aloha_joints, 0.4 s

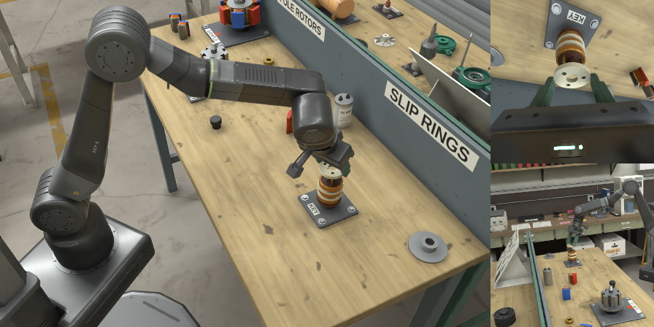R joints 56 37 67 22 57 -52, 419 -509 151, 44 -10 -89, 21 98 0, 60. Torso joints 455. Camera -311 -716 903, 60 37 -71, 48 -88 -4
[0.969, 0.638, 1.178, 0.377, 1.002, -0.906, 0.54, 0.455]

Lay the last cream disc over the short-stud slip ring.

[0.966, 0.662, 1.205, 0.380, 0.952, -0.923, 0.49, 0.455]
